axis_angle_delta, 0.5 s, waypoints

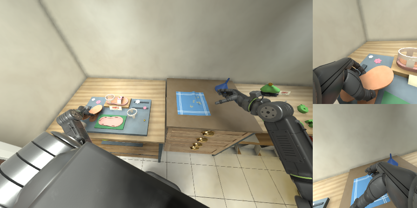R 579 -105 281, 2 84 -54, 100 -6 -5, 81, tips 13 -10 103, 18 89 104, 3 90 105, -11 90 102, -24 88 86. L 306 600 83, 44 -9 -89, -30 -95 -5, 29, tips 13 -9 105, 13 -65 106, 5 -37 53, -8 -35 48, -18 -34 44. Base. Camera 123 31 666, 57 26 -78, 41 -91 0

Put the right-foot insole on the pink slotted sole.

right position: 0.0 0.0 0.0; rotation: -0.17 -0.87 -0.46 0.1
left position: 0.5 -6.8 -0.4; rotation: 0.00 0.05 -1.00 24.1; gripper: 1.4; thumb: 0.0 -1.2 -0.1; index: 0.1 1.1 -0.1; middle: 0.0 0.0 0.0; ring: 0.0 0.0 0.0; little: 0.0 -0.1 -0.1
base: 0.0 0.0 0.0
